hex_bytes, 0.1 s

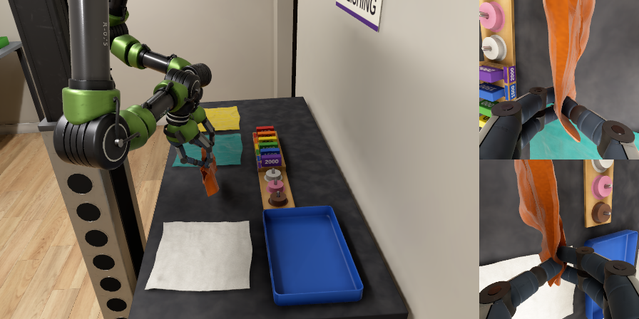R -127 563 951, 44 90 2, 90 -44 4, 0, tips 0 -6 142, 12 6 144, -12 7 145. L -134 604 1135, 36 93 1, -93 36 -4, 0, tips 0 6 146, 12 -4 147, -12 -4 147. Base. Camera 737, -2 50 86, 100 5 0

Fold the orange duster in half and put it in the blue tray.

7E78387D97D07F3805FFF8008008008008008008008008008167BE7BE8497FF800FFF800800800800800800800800800800800800
